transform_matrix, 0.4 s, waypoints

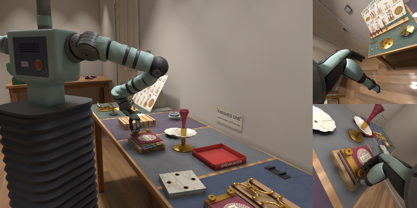R 206 -339 868, 0 0 -100, -28 -96 0, 21, tips 13 21 104, 17 55 105, 4 55 105. L 379 413 1105, 0 0 -100, -100 0 0, 81, tips 13 10 103, 18 -89 104, 3 -90 105. Base. Camera -793 -1026 1289, 85 48 -23, 49 -87 0
right matrix: 0.960 -0.279 0.003 0.206 -0.279 -0.960 -0.002 -0.339 0.003 0.001 -1.000 0.868; gripper: 0.021; thumb: 0.013 0.021 0.104; index: 0.017 0.055 0.105; middle: 0.004 0.055 0.105
left matrix: 0.000 -1.000 -0.005 0.379 -1.000 0.000 -0.002 0.413 0.002 0.005 -1.000 1.105; gripper: 0.081; thumb: 0.013 0.010 0.103; index: 0.018 -0.089 0.104; middle: 0.003 -0.090 0.105
base: 0.000 0.000 0.000

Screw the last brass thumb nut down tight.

right matrix: 0.733 -0.680 0.000 0.206 -0.680 -0.733 0.002 -0.339 -0.001 -0.002 -1.000 0.868; gripper: 0.002; thumb: 0.015 0.041 0.098; index: 0.017 0.041 0.100; middle: 0.004 0.050 0.103
left matrix: 0.000 -1.000 -0.004 0.379 -1.000 0.000 -0.003 0.413 0.003 0.004 -1.000 1.105
